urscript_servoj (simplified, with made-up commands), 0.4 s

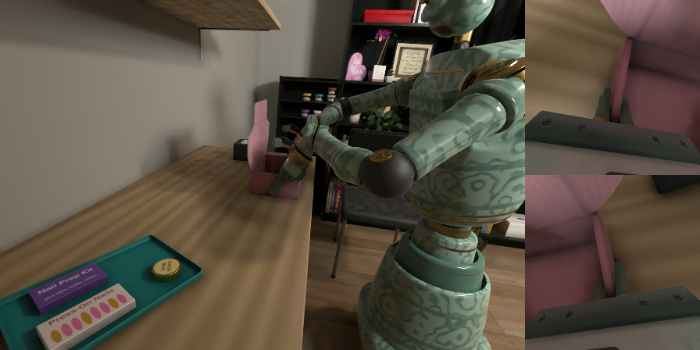R joints 80 28 -90 101 63 -90 107, 578 -99 783, 53 0 -85, -1 -100 0, 9. L joints 65 31 -72 104 58 -98 98, 576 126 784, 55 1 -84, 1 -100 0, 9. Torso joints 235. Base. Camera 465 901 1109, 17 -93 -34, -98 -20 5
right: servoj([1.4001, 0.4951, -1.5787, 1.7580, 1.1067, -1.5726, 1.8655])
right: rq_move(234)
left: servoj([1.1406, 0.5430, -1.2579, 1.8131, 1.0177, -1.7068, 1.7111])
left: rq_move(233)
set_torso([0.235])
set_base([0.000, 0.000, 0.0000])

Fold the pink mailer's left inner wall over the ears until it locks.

right: servoj([1.3845, 0.4997, -1.5879, 1.7752, 1.0536, -1.5757, 1.9011])
right: rq_move(195)
left: servoj([1.1279, 0.5434, -1.2671, 1.8115, 0.9800, -1.6913, 1.7127])
left: rq_move(194)
set_torso([0.233])
set_base([0.000, 0.000, -0.0003])
